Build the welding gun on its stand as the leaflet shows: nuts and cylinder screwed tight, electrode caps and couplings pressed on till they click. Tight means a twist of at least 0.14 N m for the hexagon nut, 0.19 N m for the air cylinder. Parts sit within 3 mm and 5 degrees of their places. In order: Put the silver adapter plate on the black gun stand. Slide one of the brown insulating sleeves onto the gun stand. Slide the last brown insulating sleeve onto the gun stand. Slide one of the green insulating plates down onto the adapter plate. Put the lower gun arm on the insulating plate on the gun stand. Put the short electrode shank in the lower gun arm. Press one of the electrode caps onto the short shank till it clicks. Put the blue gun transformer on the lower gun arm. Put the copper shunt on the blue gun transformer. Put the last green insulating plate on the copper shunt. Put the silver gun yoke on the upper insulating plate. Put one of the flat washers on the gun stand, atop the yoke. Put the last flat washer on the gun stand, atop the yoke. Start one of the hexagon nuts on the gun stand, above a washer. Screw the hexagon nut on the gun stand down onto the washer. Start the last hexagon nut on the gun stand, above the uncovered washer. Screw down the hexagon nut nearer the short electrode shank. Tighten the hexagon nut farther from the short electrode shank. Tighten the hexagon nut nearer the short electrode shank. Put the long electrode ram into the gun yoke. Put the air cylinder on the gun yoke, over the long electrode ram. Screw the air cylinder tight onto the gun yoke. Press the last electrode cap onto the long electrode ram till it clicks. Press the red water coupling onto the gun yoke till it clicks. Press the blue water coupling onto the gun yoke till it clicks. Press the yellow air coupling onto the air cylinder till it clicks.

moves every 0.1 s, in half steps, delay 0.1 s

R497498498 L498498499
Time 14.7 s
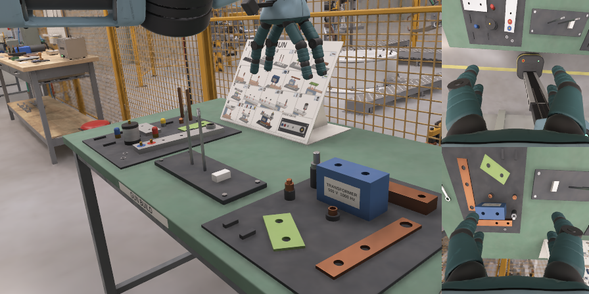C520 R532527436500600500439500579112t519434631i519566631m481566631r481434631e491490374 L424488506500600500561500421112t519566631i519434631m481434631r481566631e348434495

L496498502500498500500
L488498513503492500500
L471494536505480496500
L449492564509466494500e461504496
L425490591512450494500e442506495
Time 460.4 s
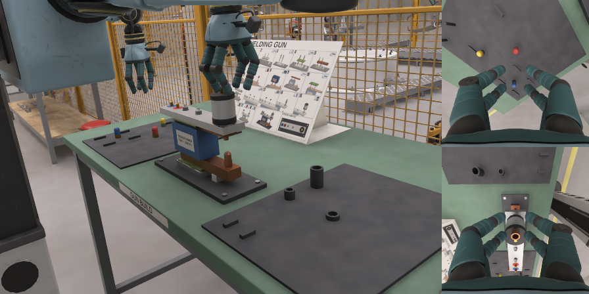C520 R507534447500600500418500443030t519477631i519523631m481523631r481477631e533490376 L438551560500600500483500401031t519524631i519477631m481476631r481523631e364485547

R501516491557500540500
R503518490570500550500
R503520490577500554500
R505520493578500553500
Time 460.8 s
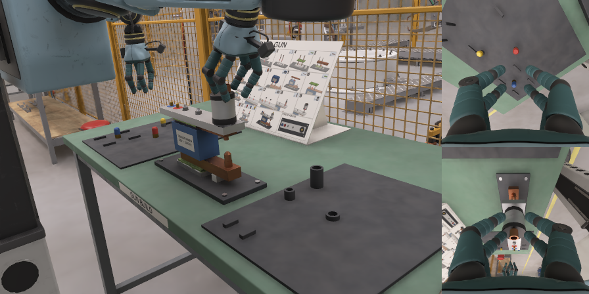C520 R506537447476592531419498442030t519477631i519523631m481523631r481477631e526491357 L438551560500600500483500401031t519524631i519477631m481476631r481523631e364485547

R507520497569504544500
R507516500556504535500
R507512500539504525500
R504508501526504516500
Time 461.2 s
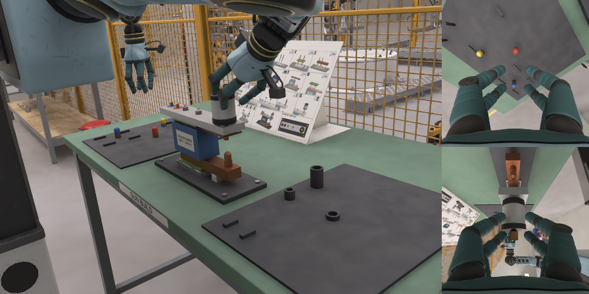C520 R506540448455565561419500441030t519477631i519523631m481523631r481477631e514488342 L438551560500600500483500401031t519524631i519477631m481476631r481523631e364485547

R501506498
hold
R497500498502500501500
hold
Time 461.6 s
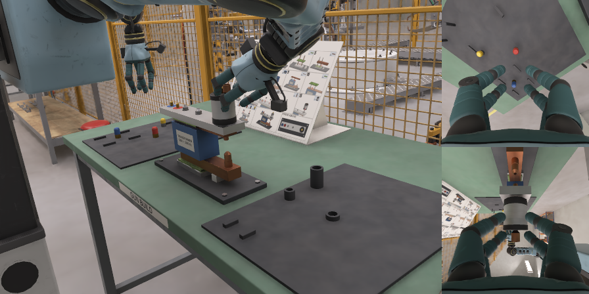C520 R506540448453558567418500443030t519477631i519523631m481523631r481477631e513488340 L438551560500600500483500401031t519524631i519477631m481476631r481523631e364485547

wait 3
R498498499502500501500t500506500i500495500m500494500r500506500
Rt500512500i500489500m500488500r500512500
Ri500489500
R498500499t500502499i500496499m500495499r500505499
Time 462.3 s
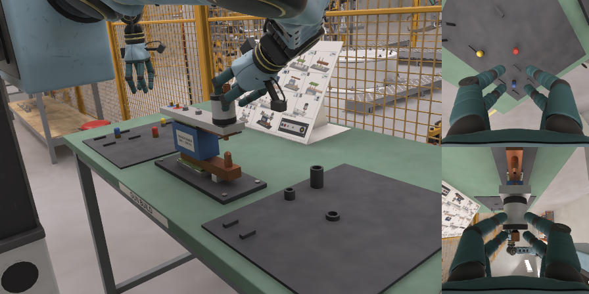C520 R506540448453557567418500442021t519482631i519520631m481519631r481481631e513488340 L438551560500600500483500401031t519524631i519477631m481476631r481523631e364485547

Rt500505498i500491497m500491497r500509497
Rt500507496i500487494m500485493r500515493
Rt500509496i500486494m500484493r500516493
hold
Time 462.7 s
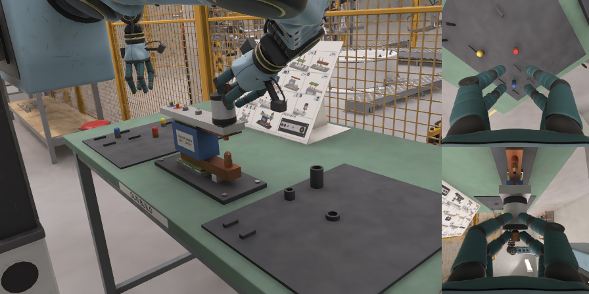C520 R506540448453557567418500442003t519490629i519509629m481514631r481486631e513488340 L438551560500600500483500401031t519524631i519477631m481476631r481523631e364485547

Rt500503499i500495498
Rt500503499i500495498
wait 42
R498494496
R499488492
R511488474
R526496457
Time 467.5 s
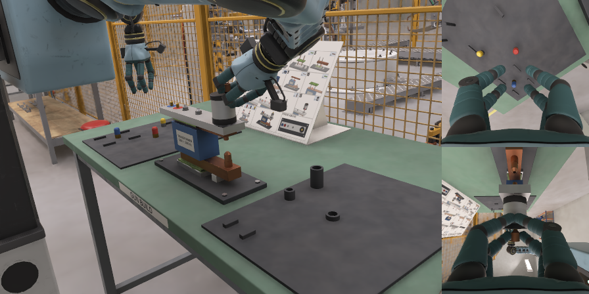C520 R506539448453557567418500442000t519493628i519505627m481513631r481486631e512487340 L438551560500600500483500401031t519524631i519477631m481476631r481523631e364485547

R534522448
R533550450
R521584466
R511608481
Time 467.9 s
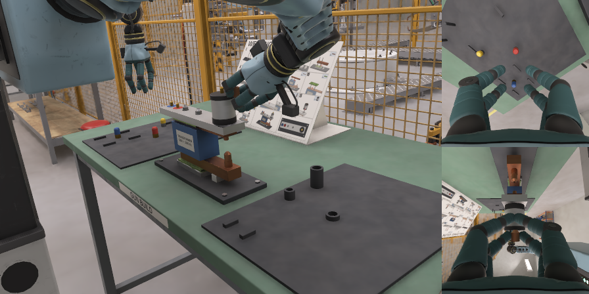C520 R511542441453557567418500442000t519493628i519505627m481513631r481486631e509485337 L438551560500600500483500401031t519524631i519477631m481476631r481523631e364485547

R500624493
R498624496
R497604498
R497576498
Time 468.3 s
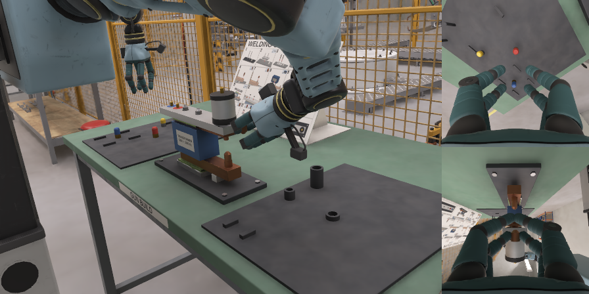C520 R512561439452556567418500442000t519493628i519505627m481513631r481486631e513491341 L438551560500600500483500401031t519524631i519477631m481476631r481523631e364485547

R491542506e511518515
R486518517e511510515
R475504532
R467500543
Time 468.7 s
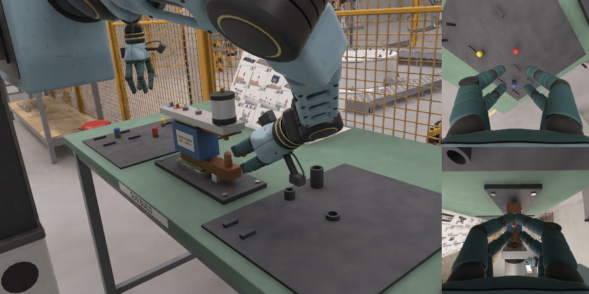C520 R511571440452557567418500442000t519493628i519505627m481513631r481486631e515496344 L438551560500600500483500401031t519524631i519477631m481476631r481523631e364485547

R463498549
R463498549
R470498540
R479498527
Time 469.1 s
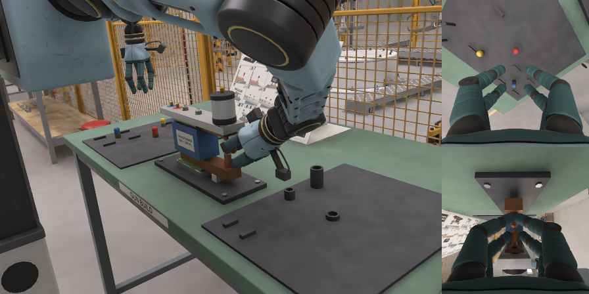C520 R506572448452557567418500442000t519493628i519505627m481513631r481486631e518499348 L438551560500600500483500401031t519524631i519477631m481476631r481523631e364485547

R488498514
hold
hold
hold
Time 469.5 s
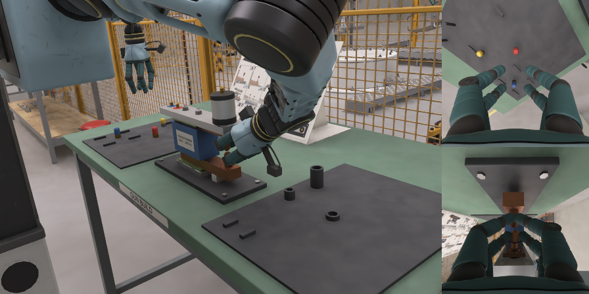C520 R503571451453557567418500442000t519493628i519505627m481513631r481486631e519501349 L438551560500600500483500401031t519524631i519477631m481476631r481523631e364485547

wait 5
R500500503
R502500504
hold
hold
R498498499
